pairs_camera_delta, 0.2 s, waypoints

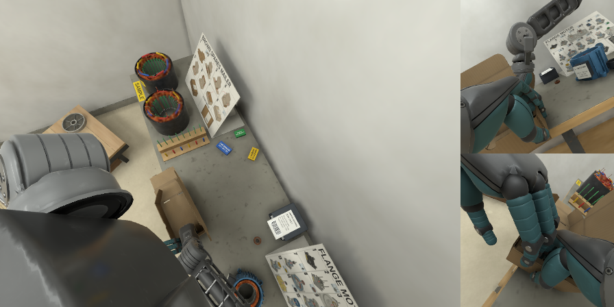R -166 364 833, 10 53 84, -49 -71 50, 4, tips 14 34 123, 22 53 125, 4 54 123, -12 55 121. L -220 388 771, 48 23 85, -79 53 30, 48, tips 15 -15 125, 21 -79 125, 4 -75 127, -13 -80 122. Base. Head 55 69. Camera 930, 0 -36 -93

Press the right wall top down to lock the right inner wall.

R: position x=+1 y=+1 z=-2 rotation rx=+1.6 ry=-1.7 rz=-1.5 grip=-4 thumb thumb_x=+0 thumb_y=-1 thumb_z=+0 index index_x=+1 index_y=+1 index_z=+0 middle middle_x=+0 middle_y=+1 middle_z=+0 ring ring_x=+0 ring_y=+1 ring_z=+0 | L: position x=-16 y=-41 z=-16 rotation rx=-1.4 ry=-0.9 rz=+0.7 grip=-10 thumb thumb_x=+0 thumb_y=-5 thumb_z=+0 index index_x=+0 index_y=+5 index_z=+0 middle middle_x=+0 middle_y=+5 middle_z=-1 ring ring_x=+0 ring_y=+6 ring_z=+0 | base forward=+0 left=+0 turn_left=+0.0
